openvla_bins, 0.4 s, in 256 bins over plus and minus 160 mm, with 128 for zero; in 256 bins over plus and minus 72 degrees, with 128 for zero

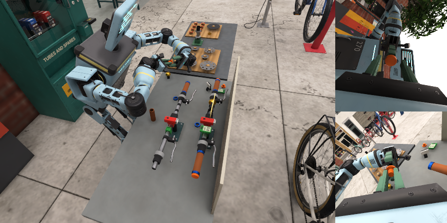R 7 -331 1309, 68 -25 69, 57 77 -28, 16. L 28 -338 1329, -69 24 -69, 46 -60 -66, 54. Base. Camera 987, -6 -69 -72

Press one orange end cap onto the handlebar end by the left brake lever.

128 128 128 128 128 128 0 128 128 128 128 128 128 0 128 128 128
